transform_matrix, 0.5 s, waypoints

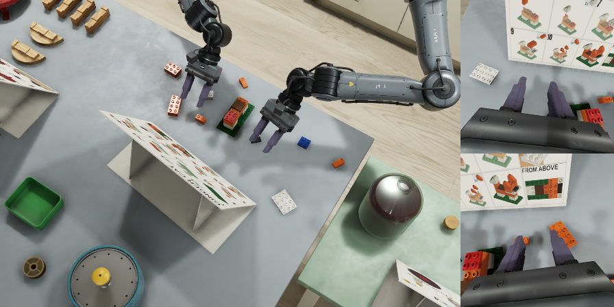R 522 -160 62, 74 4 -67, 4 -100 0, 48. L 558 104 104, 74 -15 -65, -20 -98 0, 42. Camera 1224 421 1484, -38 -24 -89, -54 84 0
right matrix: 0.671 0.044 0.740 0.522 0.026 -0.999 0.035 -0.160 0.741 -0.004 -0.672 0.062; gripper: 0.048
left matrix: 0.640 -0.196 0.743 0.558 -0.131 -0.981 -0.145 0.104 0.757 -0.005 -0.653 0.104; gripper: 0.042

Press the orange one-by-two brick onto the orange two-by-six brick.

right matrix: 0.670 0.045 0.741 0.522 0.027 -0.999 0.036 -0.118 0.742 -0.004 -0.671 0.055
left matrix: 0.614 -0.359 0.703 0.597 -0.234 -0.933 -0.272 0.205 0.754 0.003 -0.657 0.102
